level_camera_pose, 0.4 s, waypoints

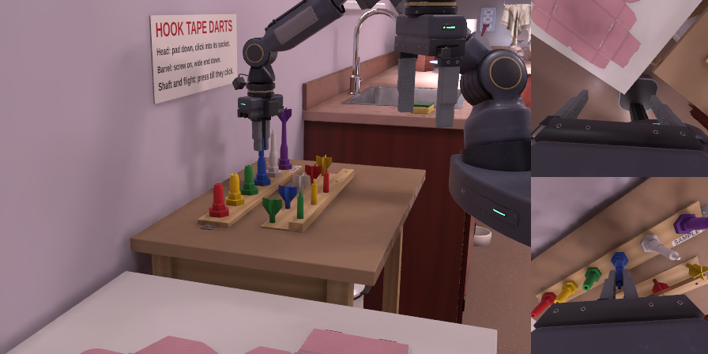R -12 317 1489, 0 100 0, 71 0 70, 11. L 207 127 815, 0 100 0, -18 0 98, 110. Camera 1266, 0 26 97, 100 0 0
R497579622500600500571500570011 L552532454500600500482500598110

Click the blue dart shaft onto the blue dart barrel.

R497584622500600500571500570000
